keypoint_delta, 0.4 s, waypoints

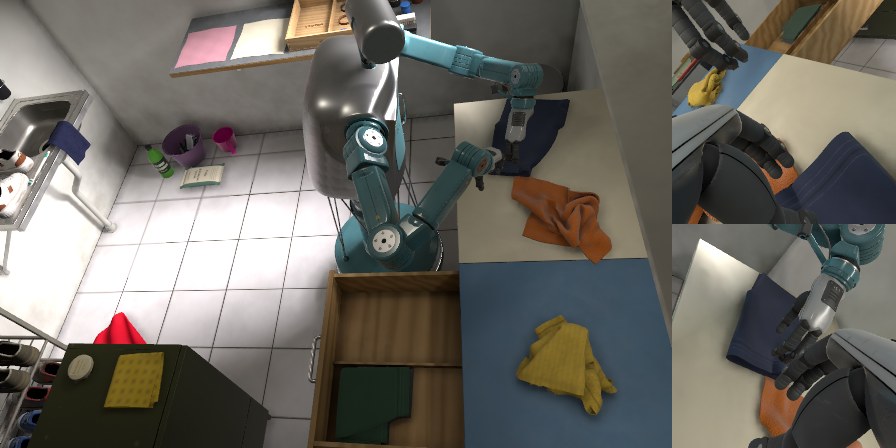R 146 1158 921, 1 100 0, 62 0 78, 51, tips 15 14 125, 21 79 125, 4 80 125. L 242 1233 1067, 0 100 0, 30 0 95, 45, tips 15 -17 124, 21 -77 125, 4 -77 126. Base. Camera 2121, -19 79 58, 97 24 0

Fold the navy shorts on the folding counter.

R500501500502500503496500496t500501500i500500500 L498547501501500505499500496t500500500i500500500m500500500 B500500500
